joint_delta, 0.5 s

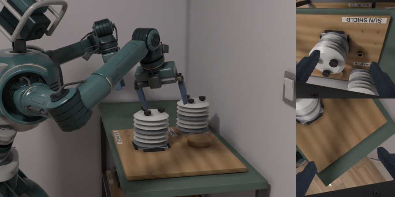R joints 106 74 -76 109 -77 93 154, 435 -325 241, 33 22 -92, 87 -46 20, 110. L joints 104 21 -72 114 97 -96 -101, 363 -3 224, 25 -18 -95, 30 95 -10, 90. Torso joints 323. Base. Camera 77 -1545 582, 24 94 -25, 97 -24 0

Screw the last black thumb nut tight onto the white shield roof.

done
